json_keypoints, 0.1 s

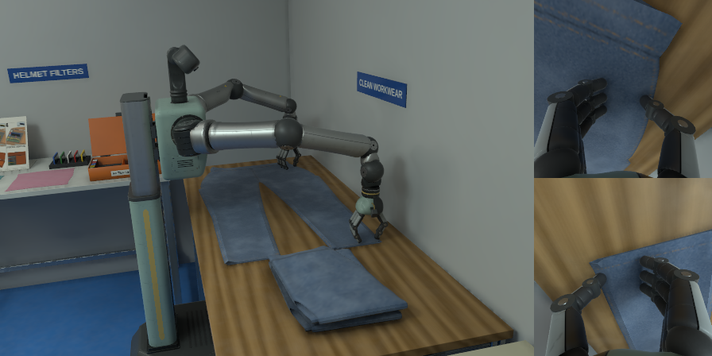R 633 -446 820, -5 0 -100, -98 17 5, 48, tips 0 -34 145, 23 32 147, 0 32 147, -23 32 147. L 591 448 821, -4 0 -100, 94 35 -4, 48, tips 0 34 145, 23 -31 146, 0 -31 146, -23 -31 147. Base. Camera -1 -1876 1558, 19 93 -32, 98 -21 -5
{"right": {"points": [638.4, -446.6, 939.8, 666.3, -452.1, 818.3, 599.2, -440.6, 821.5], "thumb": [0.0, -33.6, 144.8], "index": [23.0, 32.2, 146.6], "middle": [0.0, 32.2, 146.6], "ring": [-23.0, 32.2, 146.6]}, "left": {"points": [596.3, 448.4, 941.4, 622.6, 460.2, 820.1, 559.3, 436.7, 822.9], "thumb": [0.0, 34.0, 145.0], "index": [23.0, -31.3, 146.5], "middle": [0.0, -31.3, 146.5], "ring": [-23.0, -31.4, 146.6]}, "base": [0.0, 0.0, 0.000]}

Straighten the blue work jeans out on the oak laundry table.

{"right": {"points": [637.8, -446.6, 936.3, 665.7, -452.1, 814.8, 598.5, -440.5, 818.1], "thumb": [0.0, -34.0, 144.9], "index": [23.0, 32.0, 146.6], "middle": [0.0, 32.0, 146.6], "ring": [-23.0, 32.0, 146.6]}, "left": {"points": [596.3, 448.1, 937.5, 622.4, 459.8, 816.2, 559.4, 436.4, 819.1], "thumb": [0.0, 34.0, 144.9], "index": [23.0, -30.4, 146.5], "middle": [0.0, -30.4, 146.5], "ring": [-23.0, -31.3, 146.5]}, "base": [-0.1, -0.2, 0.000]}
